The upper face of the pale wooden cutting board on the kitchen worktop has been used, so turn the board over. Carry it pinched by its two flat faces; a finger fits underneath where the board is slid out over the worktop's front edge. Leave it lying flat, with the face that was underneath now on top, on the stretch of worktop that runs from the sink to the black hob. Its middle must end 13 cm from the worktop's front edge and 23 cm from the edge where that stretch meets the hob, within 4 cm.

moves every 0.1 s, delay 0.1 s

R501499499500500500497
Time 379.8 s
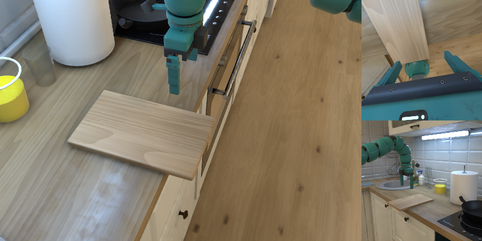C547 R501634408500600500533500594110e555571398

R496502501499498502500
R487506505498496506493
R478510508496494510500
R472512511494492513496
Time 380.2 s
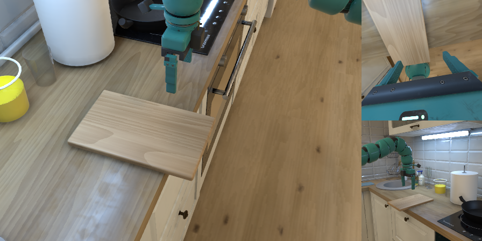C547 R497636410495600497529504596103e555572400

R472512512493491514500
R473510511493491515495e500512521
R476509510493491516500
R481507509493492517496
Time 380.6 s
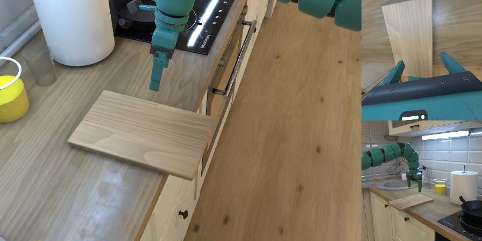C547 R485641414477596485514519597094e553578406

R484506506494492518500
R487506505496493519496
R489504504498494520500
R492504502500494520495
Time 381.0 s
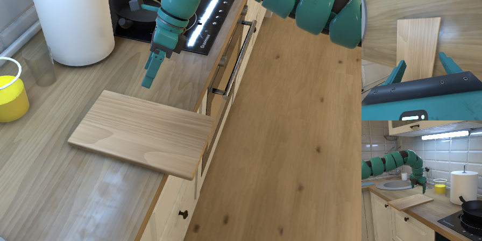C547 R479644417457586473497528596086e556590412

R494503500504495519500
R496503500507497518496
R496502499510498517500
R498503498513499516495
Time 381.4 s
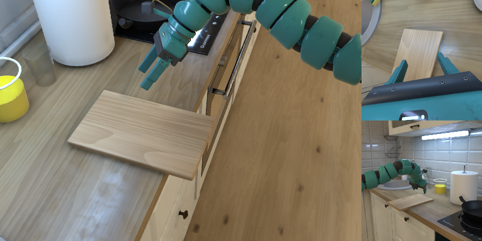C547 R476646418438574475484520597077e562606407

R499502496515499513500
R501503495517500511495
R503502493518501510500
R506502491518501509496
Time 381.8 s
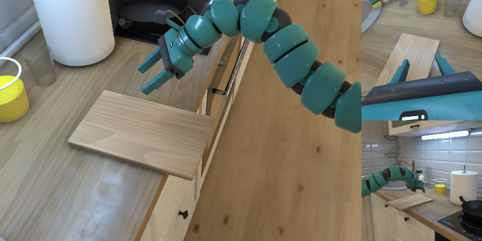C547 R476647417425565489481496598067e562620390

R507500490518501507500
R508499489519501506495
R510499487519501506500
R511497486519501507500
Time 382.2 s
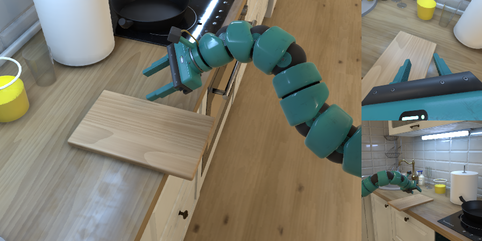C547 R480647413418558505484469594058e563629371

R512497485519501506500
R512496485520500506500
R513496484520500506500
R514496484519500506497
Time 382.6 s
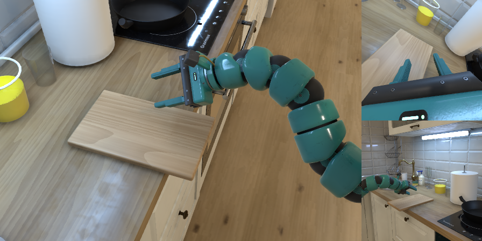C547 R485646408414546520488443581058e569638355

R515495483519500505497
R515495483519500505497
R517495482519500505500
R518497481520499505500
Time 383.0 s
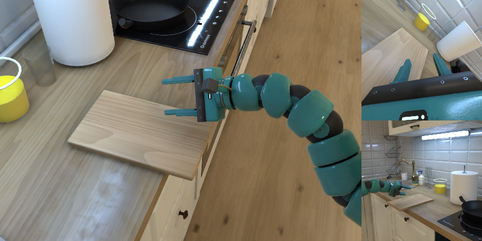C547 R491645401411533530493423563055e578647344

R518497480520498506500e535524484
R518498480519498505500e536523488
R520498481519498505500e539523494
R521500481520498505500
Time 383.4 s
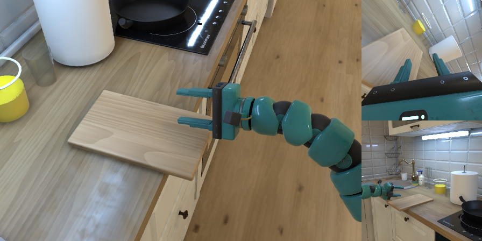C547 R499644393408518535497408540055e593657338

R525504482520498504500
R529511482519498502500
R530515484516498502500
R527519487512498501500
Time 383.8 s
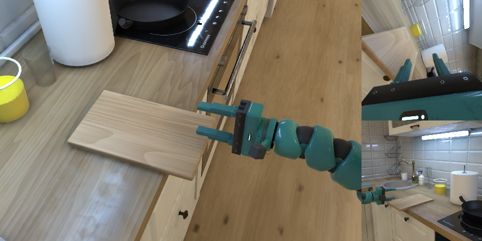C547 R510647387406505535500401514055e612666339

R519514493508499501500
R509507497
hold
hold
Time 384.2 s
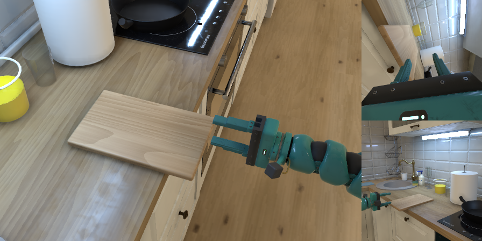C547 R517652384406501534501400504055e625670341

hold
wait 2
R501498498
hold
hold
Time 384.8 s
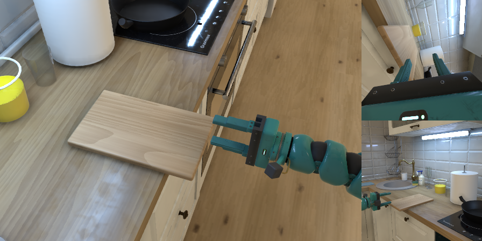C547 R517652384406501534501400504055e625670341

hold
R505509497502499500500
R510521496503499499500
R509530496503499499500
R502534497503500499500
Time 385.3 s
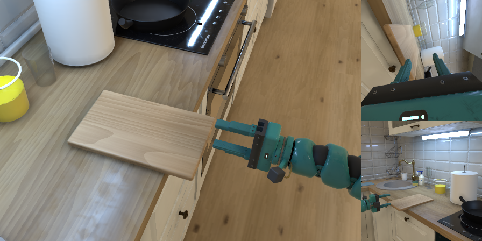C547 R519656384406500533501400502055e629671342

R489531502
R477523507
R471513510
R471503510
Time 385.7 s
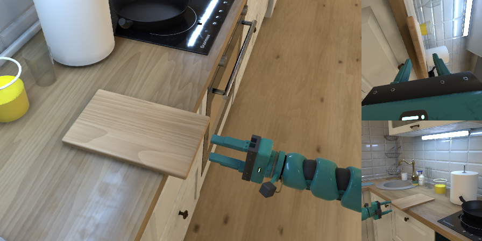C547 R513669385406499533500400499055e624675346

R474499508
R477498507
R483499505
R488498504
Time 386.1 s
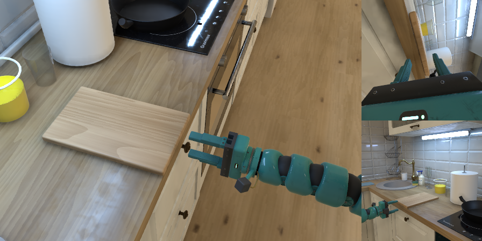C547 R503670389406500533500400499055e616675348

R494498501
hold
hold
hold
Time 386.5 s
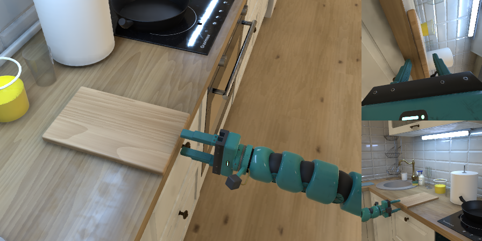C547 R500670390406500533500400500055e613674349

hold
R507493496499500498487
R511485493498500495465
R505476494496500490500e492485487
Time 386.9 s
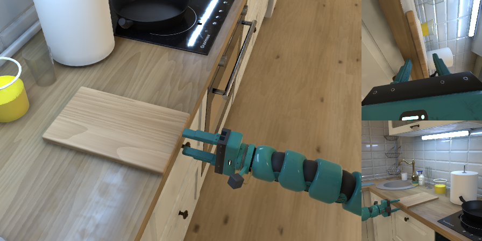C547 R502668389406502533498400501055e613674349

R493469498495500485460e471477488
R482472503494499483460e455473496
R476480506494500483468e448472505
R470490508493500482500e445472512
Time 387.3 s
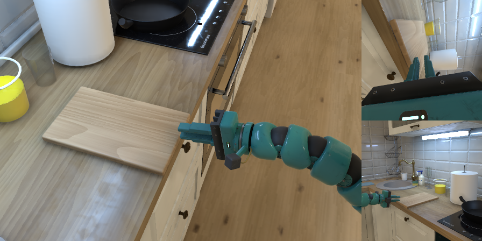C547 R498657389408524532477403508004e604666344

R466498510493500482500e444472518
R467502510493500482500e446472521
R470502510494500482500e450470522
R474507509494500483500e456473521
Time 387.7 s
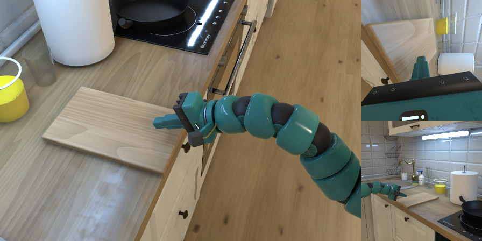C547 R483657393418549529453413516000e581654350

R478512508494500485500e463477519
R488516504
R497517500499500496500
R501514498
